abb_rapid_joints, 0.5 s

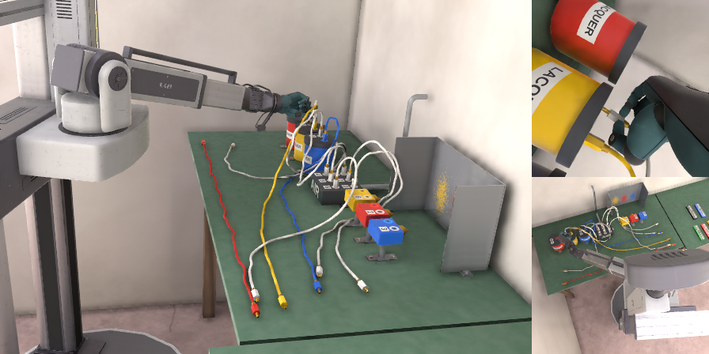R joints -62 74 185 -96 -30 22, 548 658 947, 96 -10 -24, 11 99 1, 0, tips 18 37 105, 19 57 104, 7 32 69, -8 28 63, -17 31 56. Torso joints 696. Base. Camera 611 -1306 1518, -10 92 -38, 99 13 5
MoveAbsJ [-62.2,73.8,185.0,-96.2,-29.9,22.5], vmax, fine, tool0;
g_MoveTo 0.0;
Set_thumb [17.9,36.6,104.7];
Set_index [19.0,57.4,103.9];
Set_middle [6.6,32.4,69.5];
Set_ring [-7.7,28.5,63.4];
Set_little [-16.9,31.2,56.0];
Set_torso [696.0];
Set_base [0.0,0.0,0.0];

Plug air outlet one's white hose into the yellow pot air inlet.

MoveAbsJ [-62.5,73.5,186.5,-96.4,-30.2,22.8], vmax, fine, tool0;
Set_thumb [19.0,47.7,96.6];
Set_index [20.9,48.7,98.2];
Set_middle [6.6,32.5,69.1];
Set_ring [-8.0,28.6,62.3];
Set_little [-16.9,31.6,56.9];
Set_base [-0.1,-0.1,0.0];
